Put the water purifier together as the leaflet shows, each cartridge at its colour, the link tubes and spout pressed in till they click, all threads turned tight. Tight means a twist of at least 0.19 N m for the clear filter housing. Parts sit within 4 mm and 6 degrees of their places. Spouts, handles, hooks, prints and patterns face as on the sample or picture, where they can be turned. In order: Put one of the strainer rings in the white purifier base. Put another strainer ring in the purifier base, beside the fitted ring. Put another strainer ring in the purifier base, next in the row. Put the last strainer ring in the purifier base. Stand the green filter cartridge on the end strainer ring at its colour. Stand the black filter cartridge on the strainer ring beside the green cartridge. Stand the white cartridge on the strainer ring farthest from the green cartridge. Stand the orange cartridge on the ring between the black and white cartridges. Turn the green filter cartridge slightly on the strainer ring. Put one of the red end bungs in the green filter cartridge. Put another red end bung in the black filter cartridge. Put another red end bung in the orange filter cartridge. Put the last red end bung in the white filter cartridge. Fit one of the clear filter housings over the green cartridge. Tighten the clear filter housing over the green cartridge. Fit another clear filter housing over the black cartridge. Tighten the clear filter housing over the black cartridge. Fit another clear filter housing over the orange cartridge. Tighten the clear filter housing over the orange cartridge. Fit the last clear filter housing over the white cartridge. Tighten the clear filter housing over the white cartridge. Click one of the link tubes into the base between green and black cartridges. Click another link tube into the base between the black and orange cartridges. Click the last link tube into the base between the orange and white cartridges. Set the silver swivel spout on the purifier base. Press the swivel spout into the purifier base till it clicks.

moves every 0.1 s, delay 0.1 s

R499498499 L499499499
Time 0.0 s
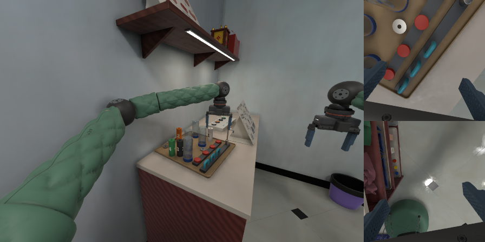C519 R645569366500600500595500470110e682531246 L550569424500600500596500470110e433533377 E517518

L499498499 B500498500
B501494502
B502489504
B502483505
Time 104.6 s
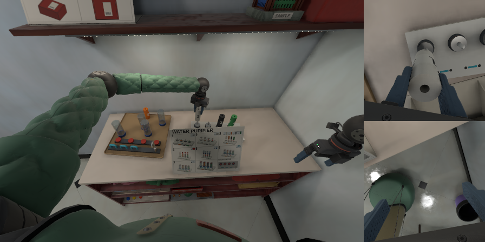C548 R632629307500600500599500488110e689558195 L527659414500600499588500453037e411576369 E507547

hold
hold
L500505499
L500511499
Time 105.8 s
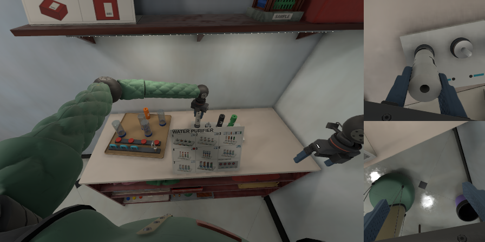C548 R632629308500600500599500488110e690558196 L528671415500600500588500453037e414582369 E507547

hold
hold
hold
L499501498499500500518
L499499498
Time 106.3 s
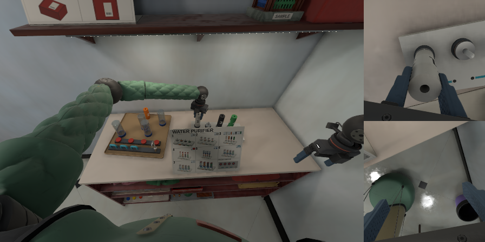C548 R632629308500600500599500488110e690558196 L528672414500600500588500453037e414583368 E507547

L499498498
hold
hold
hold
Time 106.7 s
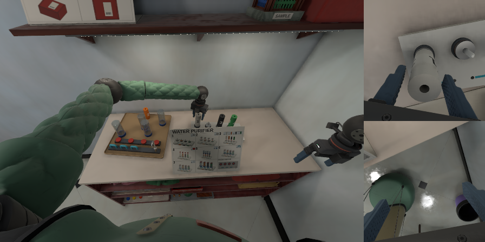C548 R632629307500600500599500488110e690558195 L528672414500600499588499453055e414583368 E507547

hold
hold
L498485499
L497471500500498500500
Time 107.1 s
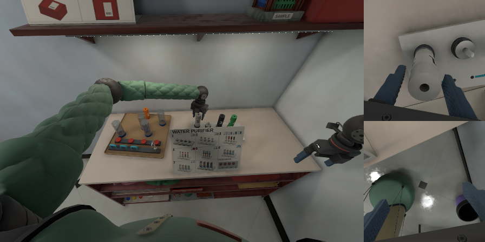C548 R632629307500600500599500488110e690558196 L528670414500600499588499453055e414582368 E507547

L487463506501493500500e492483502
L475466512500488500500e487483501
L464478519500486500500e482490498
L456492522500486500500e478497495
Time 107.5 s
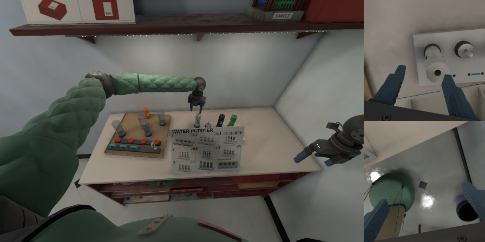C548 R632629307500600500599500488110e690558196 L519657419500600500594500467055e405574368 E507547

L452500523500487500500
L453502522500488500500
L452503521500488500500
L451503520500488500500e479502492
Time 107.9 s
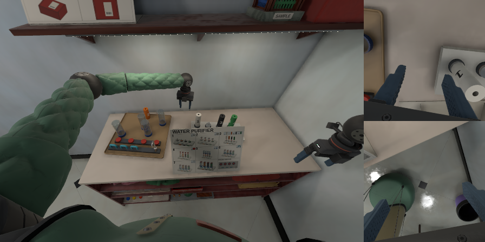C548 R633629307500600500599500488110e690558195 L499658429500600499599500486055e393575364 E507547

L451503517500489500500e480501492
L450503516501488500500e480501492
L449503514501488500500e481502492
L449503513500488500500e481502491
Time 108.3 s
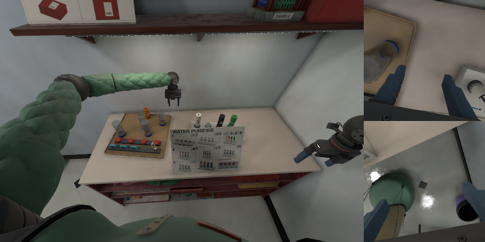C548 R633629307500600500599500488110e690558195 L477660437500600500600500503055e381574359 E507547

L449503511500488500500e482503491
L448503510500488500500e481502490
L448502509500488500500
L449502507500488500500
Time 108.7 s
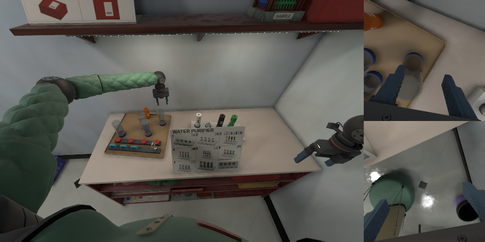C548 R633629307500600500599500488110e691558195 L456662441501600500598500521055e370574353 E507547

L448503505500488501500
L447504504501488501500e483500489
L449507503501487500500
L452511502500486500500
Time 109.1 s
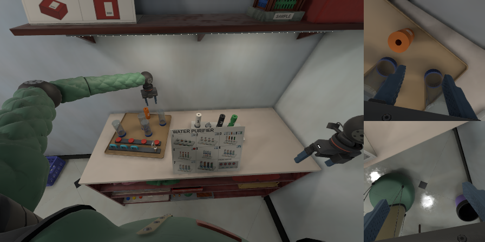C548 R633629307500600500599500488110e691558195 L434664444500600500592500539055e359574346 E507547

L465519501500488500500
L481522501500492500500
L492514500500496500500
hold
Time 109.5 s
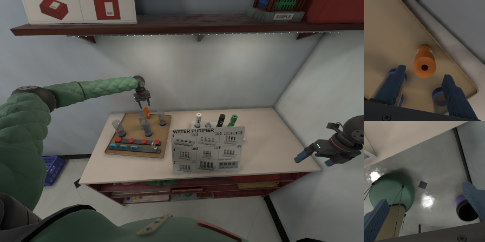C548 R634629308500600500599500488110e691558195 L424672444500600500586500551055e357578344 E507547

L499498499
hold
hold
hold
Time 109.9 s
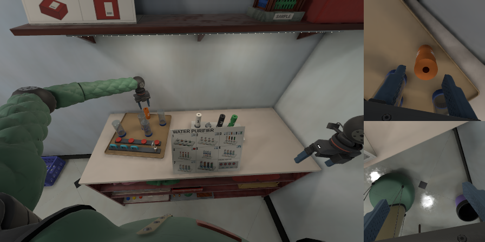C548 R633629307500600500599500488110e691558195 L424672444500600500586500551055e357578344 E507547

L500508499
L501518500e512510506
L500523500e514511508
L499522499
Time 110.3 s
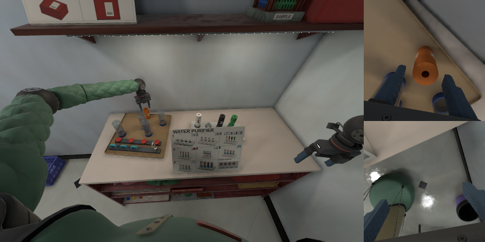C548 R633629308500600500599500488110e691558195 L424679445500600500586500551055e359580345 E507547

L499519498
L499513498
L499506499
hold
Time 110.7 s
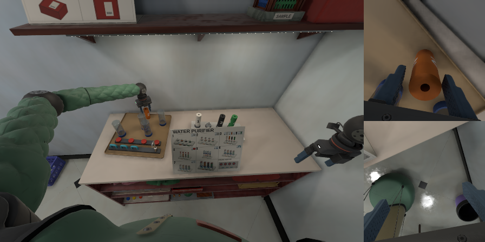C548 R633629307500600500599500488110e691558195 L424685444500600500586500551055e360583345 E507547

hold
hold
L499499499500500500469
hold
hold
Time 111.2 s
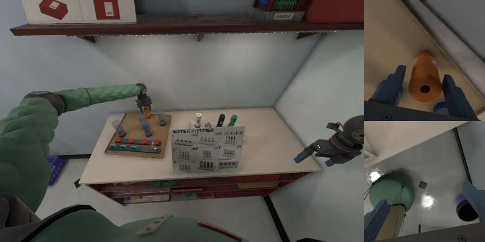C548 R633629307500600500599500488110e691558195 L424685445500600500586500551043e360583345 E507547

hold
hold
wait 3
L499484499
L499469499
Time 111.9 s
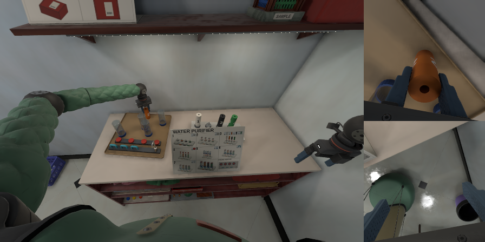C548 R633629307500600500599500488110e691558195 L424683444500600500586500551038e360582344 E507547

L500455499500502500500e497481503
L502448497500505500500e495478501
L508446495500507500500e497479502
L514449492500508500500e501482505
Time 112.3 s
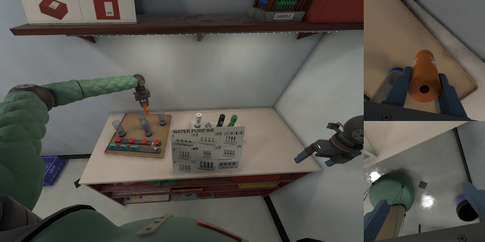C548 R633629307500600500599500488110e691558195 L426663444500600500589500545038e355573343 E507547

L522454489500509500500e504484506
L530460485500510500500e507488507
L537467482499510500500e511489510
L541474480499509500500
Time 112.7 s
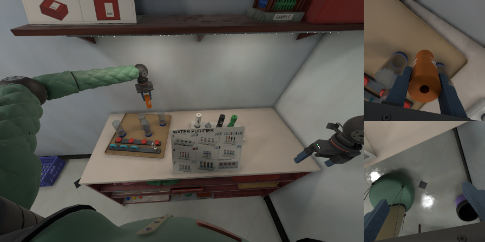C548 R633629307500600500599500488110e691558195 L439646438499600500595500532038e356566345 E507547

L544482478500509499500
L545487477500508499500
L546493477499508500500e522500515
L547495478500507500500e527500518
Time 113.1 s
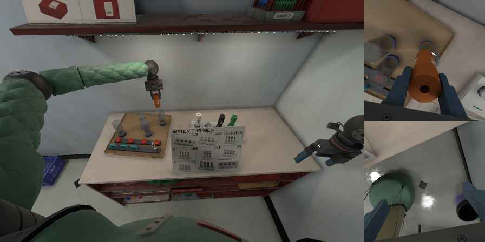C548 R633628307500600500599500488110e691558195 L459640429500600500598500520038e361564349 E507547

L548495480500507500500e530501519
L549495481500507499500e533503520
L549495483500507499500e535503520
L551495484500508500500e538504520
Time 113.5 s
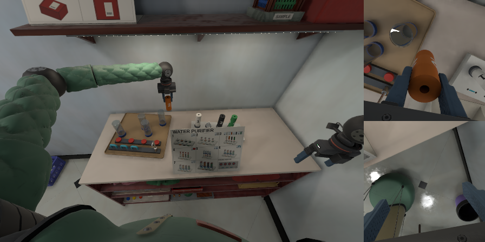C548 R633629307500600500599500488110e691558195 L480639421500600500600500509038e372564356 E507547

L551494487500508500500e541504520
L550494489500507499500e542503519
L551494490500507499500e546504519
L550495492500508500500e546504517
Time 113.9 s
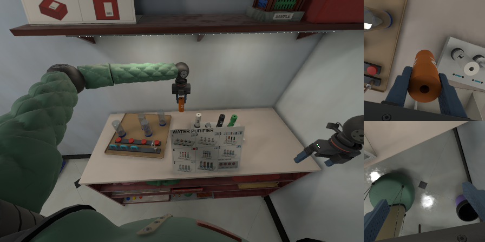C548 R633629307500600500599500488110e690558195 L503637416500600499600500498038e388565364 E507547

L551495493500508500500e548502516
L553495494500508499500e551503515
L551498495500508499500e552504513
L551503495500508500500e554506511
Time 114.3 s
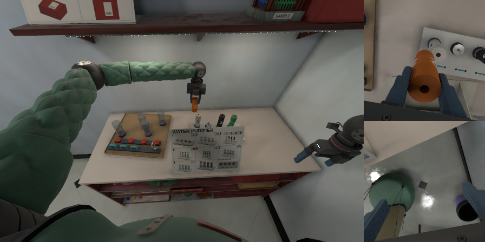C548 R633629307500600500599500488110e690558195 L525636414500600499599500486038e407565369 E507547

L549512495501509500500e553512508
L544520496501510500500e550515505
L535531497500510499500e544521502
L526540497500510499500e539525500
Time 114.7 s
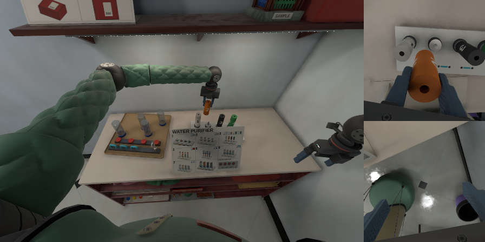C548 R632629307500600500599500488110e689558196 L544645413499600499596500472038e425570372 E507547

L513540498501508499500
L505530499501505500500
L500516499
L499504498
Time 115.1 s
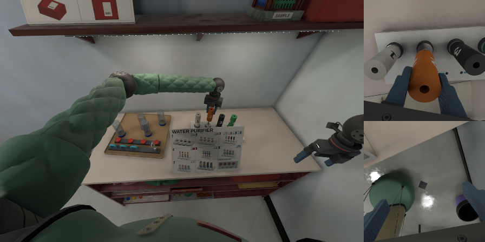C548 R632628307500600500599500488110e690558195 L549659412499600499593500464038e431577371 E507547

hold
hold
L499505499
L499511500
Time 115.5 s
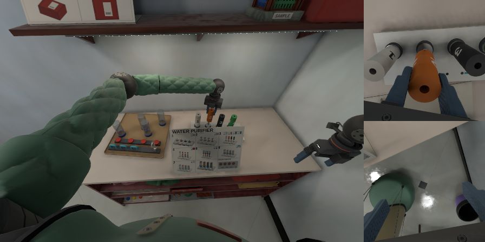C548 R632629307500600500599500488110e690558196 L549660412499600500593500464038e431578371 E507547

L499511499
L499508499
L498510499
L498514498e511509498
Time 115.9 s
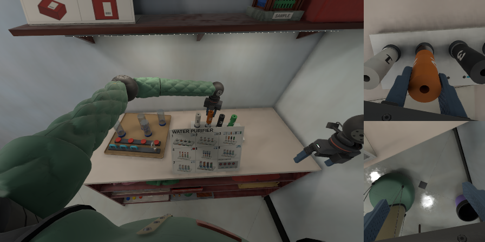C548 R632629307500600500599500488110e690558196 L549665413499600500593501464038e432581370 E507547

L499517498e512510498
L499518498
L499516498
L498511498
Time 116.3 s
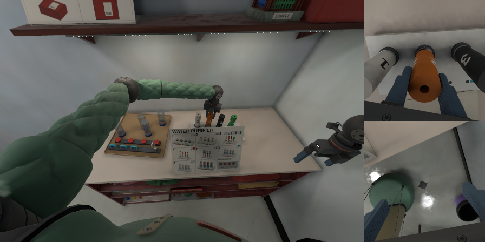C548 R632629308500600500599500488110e690558196 L549671413499600500593501464038e434583370 E507547

L498507498
hold
hold
L498501498499500500517
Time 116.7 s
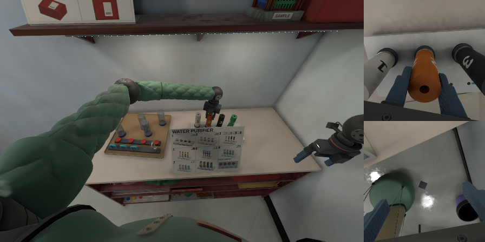C548 R632628308500600500599500488110e690558196 L549672413499600500593501464038e434584370 E507547

L498499498
L498498498
hold
hold
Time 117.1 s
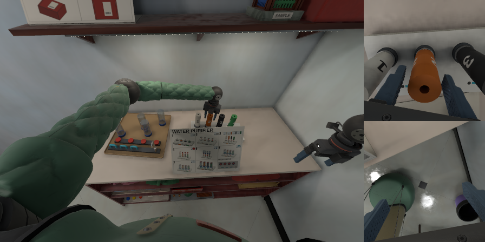C548 R632628307500600500599500488110e690558196 L549672412499600499593500464055e433584370 E507547

hold
hold
hold
L500486499
L501473500501499500500
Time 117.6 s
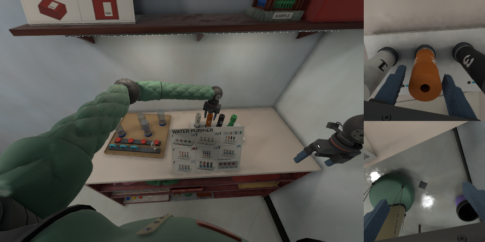C548 R632628307500600500599500488110e690558196 L549670412499600499593500464055e433583370 E507547

L510466505501495500500e515485503
L522467509500491500500e529487502
L535475513500490500500e546493500
L543487512500491500500e556499497
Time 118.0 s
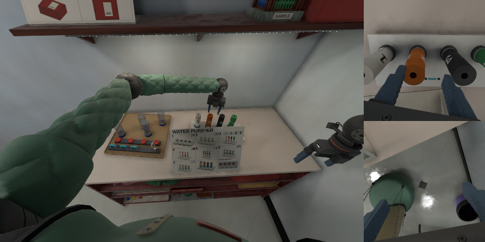C548 R632629307500600500599500488110e690558196 L558658416499600500597501474055e442577371 E507547

L548490507500490499500
L546490499500490499500
L544490489501491500500
L542492481501491500500e551500490
